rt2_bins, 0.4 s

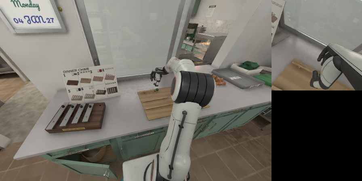R 700 -183 1056, 2 20 -98, 100 3 3, 27, tips 23 32 154, 23 100 156, 9 62 105, -14 57 94, -30 55 84. Base. Camera 25 137 1563, 75 -17 -64, -21 -98 0

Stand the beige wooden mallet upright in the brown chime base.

0 134 85 86 134 129 127 204 128 128 128 128 128 128 128 128 128 128 128 128 128 128 128 128 128 128
